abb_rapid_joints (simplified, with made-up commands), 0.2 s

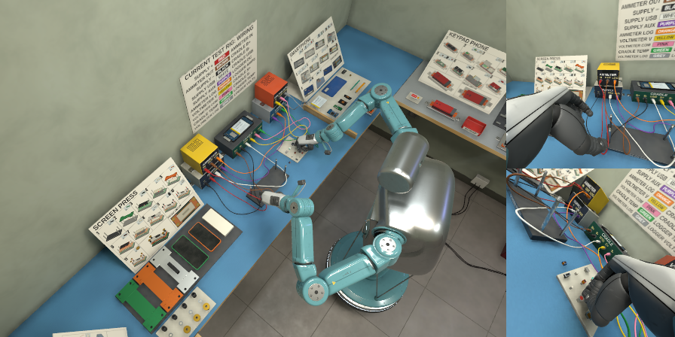R joints 114 58 -115 122 -144 52 -102, 569 -224 22, 17 3 -99, 97 15 17, 0, tips 21 44 80, 17 47 124, 6 43 75. L joints 96 54 -56 119 -116 80 -89, 578 172 227, 19 -54 -82, -95 -33 -1, 32, tips 15 -14 125, 15 -79 125, 6 -43 74. Torso joints 171. Base. Camera 377 802 1474, 22 -49 -85, -92 -40 -1
T_ROB_R: MoveAbsJ [113.9,58.4,-115.3,121.9,-143.8,52.2,-101.8], v10, fine, tool0;
T_ROB_R: g_MoveTo 0.0;
T_ROB_R: Set_thumb [21.0,43.8,80.4];
T_ROB_R: Set_index [17.4,46.8,123.9];
T_ROB_R: Set_middle [6.1,43.4,74.7];
T_ROB_L: MoveAbsJ [95.8,53.8,-55.8,119.1,-116.1,79.9,-88.5], v10, fine, tool0;
T_ROB_L: g_MoveTo 31.8;
T_ROB_L: Set_thumb [14.8,-14.4,124.7];
T_ROB_L: Set_index [15.4,-79.3,125.5];
T_ROB_L: Set_middle [6.0,-43.2,74.2];
Set_torso [170.9];
Set_base [0.0,0.0,0.0];

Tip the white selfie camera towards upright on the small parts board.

T_ROB_R: MoveAbsJ [114.4,58.6,-115.1,122.1,-143.0,52.5,-102.2], v20, fine, tool0;
T_ROB_R: Set_thumb [20.6,43.8,80.6];
T_ROB_R: Set_index [16.9,47.2,124.3];
T_ROB_R: Set_middle [6.1,43.2,74.9];
T_ROB_L: g_MoveTo 31.9;
T_ROB_L: Set_thumb [14.9,-14.7,124.7];
T_ROB_L: Set_index [15.5,-78.9,125.4];
T_ROB_L: Set_middle [6.0,-43.2,74.3];
Set_base [0.1,-0.1,0.0];
